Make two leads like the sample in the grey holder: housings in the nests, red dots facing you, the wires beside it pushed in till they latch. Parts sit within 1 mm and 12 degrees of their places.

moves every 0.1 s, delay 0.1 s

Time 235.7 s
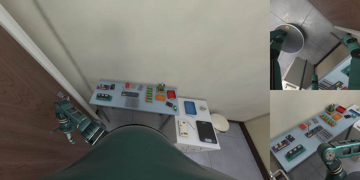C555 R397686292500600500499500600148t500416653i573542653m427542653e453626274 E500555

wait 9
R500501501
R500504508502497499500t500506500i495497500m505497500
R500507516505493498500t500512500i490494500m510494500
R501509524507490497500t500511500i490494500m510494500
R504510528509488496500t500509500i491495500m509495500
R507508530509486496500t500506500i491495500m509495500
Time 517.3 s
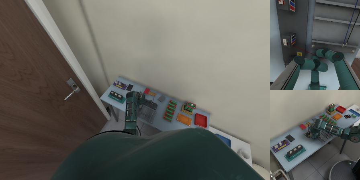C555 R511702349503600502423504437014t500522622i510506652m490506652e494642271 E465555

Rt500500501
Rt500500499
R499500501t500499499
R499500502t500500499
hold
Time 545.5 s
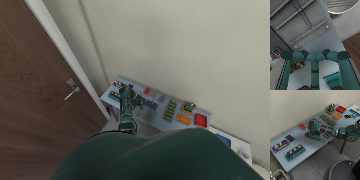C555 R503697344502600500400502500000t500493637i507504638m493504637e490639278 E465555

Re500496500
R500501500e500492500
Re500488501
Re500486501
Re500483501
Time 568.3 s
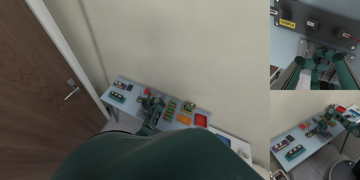C555 R524701339492599507574511434013t500522625i510506652m491505652e509643266 E465555

Rt500499499
Rm496502501
Rt500500499m496502502
Rt500501500i502501502m499501502
hold
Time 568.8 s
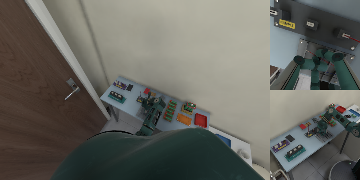C555 R524701339492599507574511434014t500522623i509505652m489506652e509643266 E465555

hold
Rt500500499i503502501m500500501
Ri504502501
Rm500500501
R500503500i505503501
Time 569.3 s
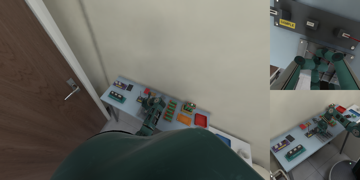C555 R524701339492599507574511434014t500523622i510506652m490506652e509643266 E465555

Rt500499501
R500503500t500499502i505503502m498501501
hold
hold
hold
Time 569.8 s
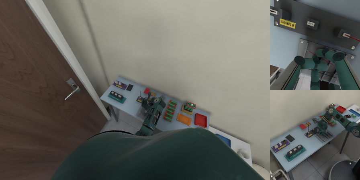C555 R524701339492599507574511434013t500522624i510506651m491505652e509643266 E465555

hold
hold
hold
Ri494497497m507496496
hold
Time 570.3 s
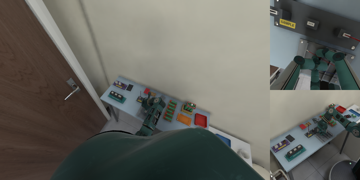C555 R524701339492599507574510434012t500522625i510506651m491505652e509643266 E465555

Rt500500498i494497497
Ri497498498
Rt500501498
Rt500501498
Rt500499499m503498498
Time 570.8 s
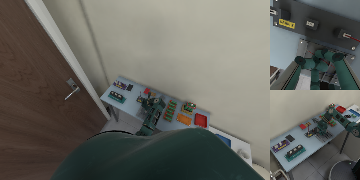C555 R524702339492599507574510434009t500522621i508505650m494504650e509643266 E465555

hold
Ri497499499
Rt500500498
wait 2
Rt500501498i497498500m506496496
Rt500501499
Rt500501500i498499500
Rt500500502
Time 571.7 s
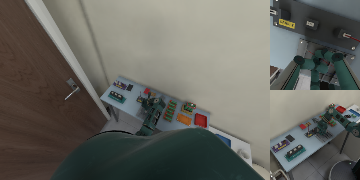C555 R524701339492599507574511434009t500522618i508504651m494503650e509643266 E465555

Rt500500501m507496496
Rt500500499
Rt500499499
hold
Rt500500499i499500500
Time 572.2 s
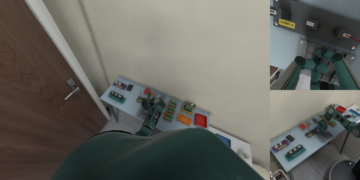C555 R524701339492599507574510434006t500522619i507504651m497502648e509643266 E465555

Rt500501498m502499499
hold
Rt500501500
Rt500500501
Rt500500502i494496497
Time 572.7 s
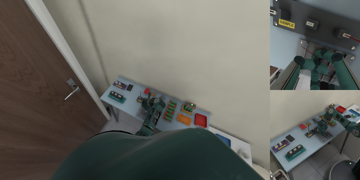C555 R524702339492599507574510434006t500523618i507504650m498501648e509643266 E465555

Rt500500502i493496496
Rt500500501
Rt500499499
R500500500t500499500
Rt500499499i496498498
Rt500500499
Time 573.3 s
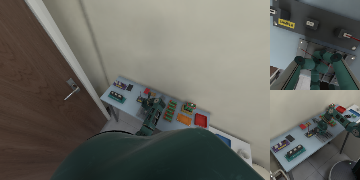C555 R524702338492599507574511434003t500522618i504502649m498501648e508643266 E465555

Rt500501498
hold
Ri497498498
Rt500500501
Rt500500502
Rt500500503
Rt500500501
R500499500t500499499
R500498500t500499500
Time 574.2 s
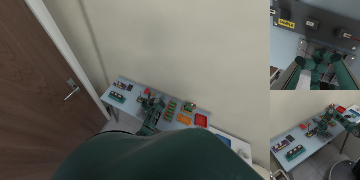C555 R524702338492599507574511434003t500523620i504502649m498501648e508643266 E465555

R499498499500498500500t500499499
R498499497500496500500t500500499
R498499497500495500500t500501498
R498500497500494500500
R498500497500494500500
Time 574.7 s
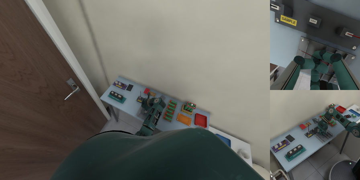C555 R523701338492599507577511437003t500522618i504502649m498501648e508643265 E465555

R498500496500495500500t500500501
R498499496500495500500t500500502
R498500497500495500500
hold
R500500499t500499499
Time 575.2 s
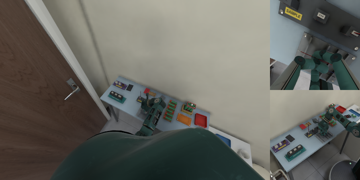C555 R522701336491599506583511446003t500522619i504502649m498501648e509643266 E465555

hold
hold
Rt500500498i501500501m498501502
Ri506504503m493504504
Rt500501500
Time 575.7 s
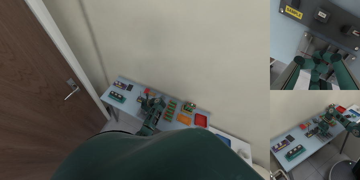C555 R522701335491599506584511446004t500522617i505503650m497502649e509643266 E465555

hold
Rm497502501
Rt500500502i502501501
Rt500500502i503502501
Rt500500501i503502502
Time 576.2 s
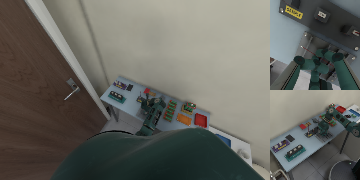C555 R522701336491599506584511446013t500522619i510506652m490506652e509643266 E465555

Rt500500499i504502502
Rt500499499
hold
Rt500500499
Ri502501502
hold
R500498500i502501501
R500496500t500500501
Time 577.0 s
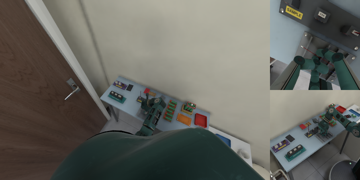C555 R522701336491599506584511446014t500522617i511506653m490506652e509643266 E465555

R500493501t500500502i501500499
R500492500500501500500t500500502i499499499
R499494500499505499500t500500503
R497497499498510498500t500500503
R497499500498513497500t500500504
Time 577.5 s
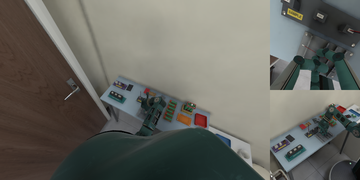C555 R521697335493600505579509440015t500522621i511506653m490506652e507644264 E465555

R497500500498514497500
R497500500497514498500
R497499500497513498500t500500499
R497499500498513497500
R497499500498512497500
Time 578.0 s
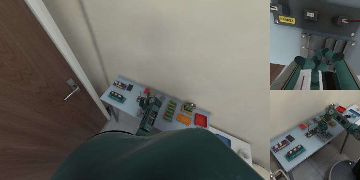C555 R520697335498600501564502423015t500523623i511506653m490506652e505645262 E465555

R499500500499508499500
Rt500500501
Rt500499502
hold
Rt500500498
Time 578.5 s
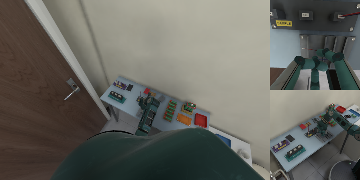C555 R520697335500600500556500417014t500522624i511506653m490506652e503645260 E465555

Rt500500498
hold
R499501500t500500501
R499502500
R500503500t500500502
R500503500
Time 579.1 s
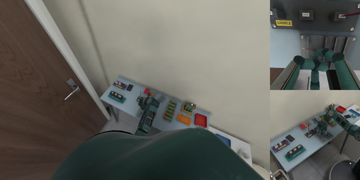C555 R520698335500600500556500417014t500522623i511506653m490506652e503645260 E465555

R500502500t500500498
R500501500t500500498
hold
Rt500500501
Rt500500502
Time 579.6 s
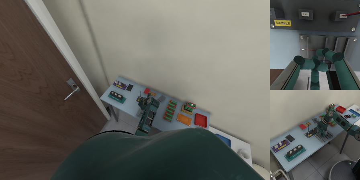C555 R520699335500600500556500417014t500522622i511506653m490506652e503645260 E465555

Rt500500502
hold
Rt500500498
Rt500500498
hold
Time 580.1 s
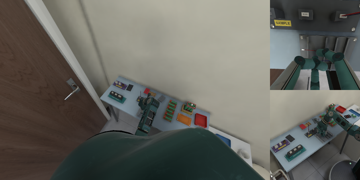C555 R520699335500600500556500417014t500522623i511506653m490506652e503645260 E465555

R499500499
Rt500500502
R499500499
R500500499
Rt500500498
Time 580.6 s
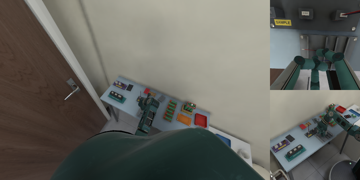C555 R520699335500600500556500417014t500522624i511506653m490506652e503645260 E465555

Rt500500498
hold
hold
R500499500t500500502
hold
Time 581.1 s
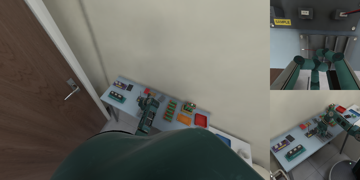C555 R520699335500600500556500417014t500522622i511506653m490506652e503645260 E465555

R500498500
R500497500t500500498
R500496500t500500498
R500496500
R500497500
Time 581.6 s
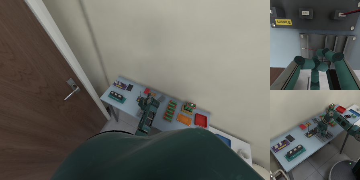C555 R520697335500600500556500417014t500522622i511506653m490506652e503645260 E465555

Rt500500502
hold
hold
Rt500500498
Rt500500499
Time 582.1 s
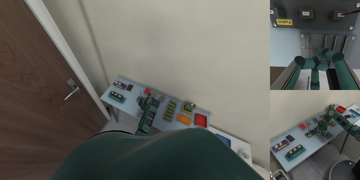C555 R520697335500600500556500417014t500522624i511506653m490506652e503645260 E465555

Rt500500499
hold
Rt500500501
R500500501501495501500t500500502
R500500502502489502500
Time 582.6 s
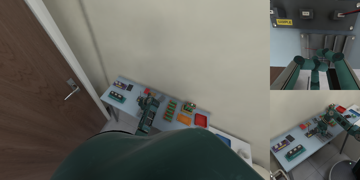C555 R520697335500600500557501418014t500522623i511506653m490506652e503645260 E465555

R500501503503485503500t500500498
R500501503503485503500t500500499
R501500503504485503500t500500499
R500500502503485503500
R500500502502490502500t500500501
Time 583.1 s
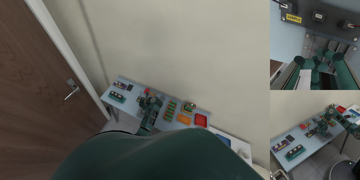C555 R519697336494600506576508436015t500522623i511506653m490506652e506644264 E465555

hold
hold
Rt500500499
hold
Rt500500499
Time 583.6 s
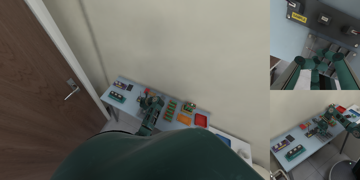C555 R519697337492599506580510441015t500522623i511506653m490506652e507643265 E465555

hold
Rt500500501
hold
hold
Rt500500499
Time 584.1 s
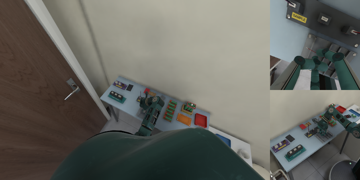C555 R519697337492599506580510441014t500522624i511506653m490506652e507643265 E465555

hold
Rt500500499
hold
Rt500500501
Rt500499502
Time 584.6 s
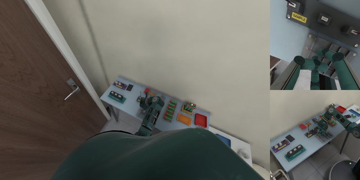C555 R519697337492599506580510441015t500523623i511506653m490506652e507643265 E465555

hold
Rt500500498
Rt500500498
hold
hold
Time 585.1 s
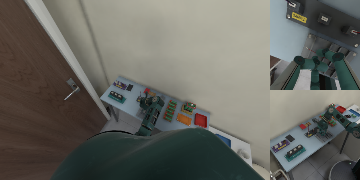C555 R519697337492599506580510441014t500522622i511506653m490506652e507643265 E465555

Rt500500502
hold
hold
Rt500500498
Rt500500498
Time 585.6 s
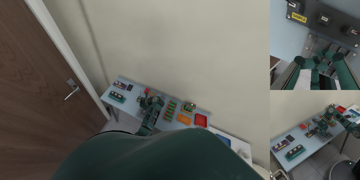C555 R519697337492599506580510441014t500522624i511506653m490506652e507643265 E465555

hold
hold
Rt500500502
hold
hold
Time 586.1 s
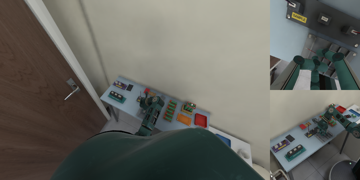C555 R519697337492599506580510441014t500522623i511506653m490506652e507643265 E465555

Rt500500498
Rt500500498
hold
hold
Rt500500502
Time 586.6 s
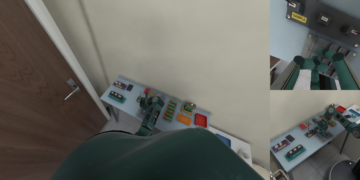C555 R519697337492599506580510441014t500522622i511506653m490506652e507643265 E465555

hold
hold
Rt500500498
Rt500500498
R500501499
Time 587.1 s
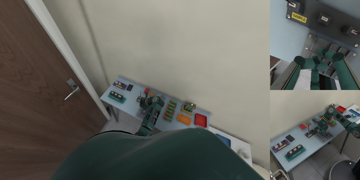C555 R519697337492599506580510441014t500522623i511506653m490506652e507643265 E465555

R499503498t500500501
R498504497
R498504498t500500502
R499505500
R500505500t500500498
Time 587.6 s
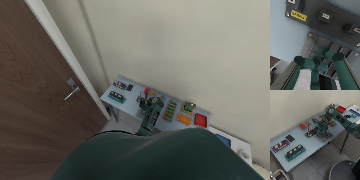C555 R519699336492599506580510441014t500522624i511506653m490506652e507644264 E465555

R500505500t500500498
R500505500
R500504500t500500501
R500502500t500500502
hold
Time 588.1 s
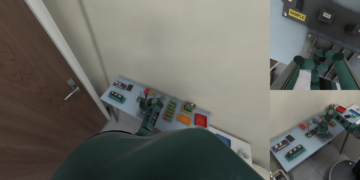C555 R519701336492599506580510441014t500522623i510506652m490506652e507644264 E465555

Rm499501501
Rt500500498
Ri500500501m498501501
hold
hold
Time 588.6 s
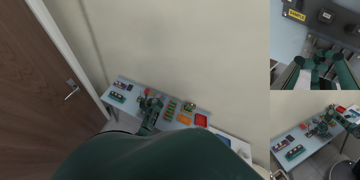C555 R519701336492599506580510441014t500522622i510506652m490506652e507644264 E465555

Rt500500502i501501501m497502502
hold
hold
Rt500500498i501501500m500500499
R499503499t500500499
